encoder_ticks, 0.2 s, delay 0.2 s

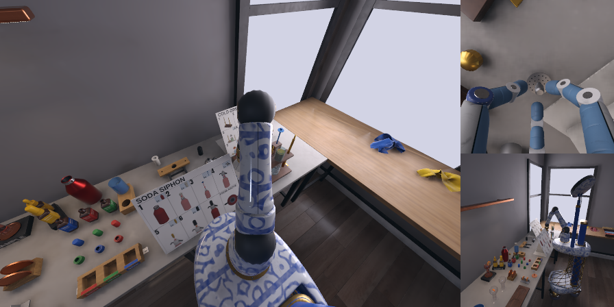R joints 31 37 -1 120 9 25 -147, 392 -195 41, 0 7 -100, -27 96 6, 28, tips 0 -23 146, 18 11 147, -19 11 147. Torso joints 586. Base. Camera 7 109 789, 56 -35 -75, -53 -85 0
2406,2466,2034,3413,2155,2338,379,28,0,-23,146,18,11,147,-19,11,147,586,0,0,2048

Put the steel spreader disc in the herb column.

2403,2489,2041,3419,2157,2306,383,12,0,-14,147,10,6,147,-12,7,147,586,0,0,2048
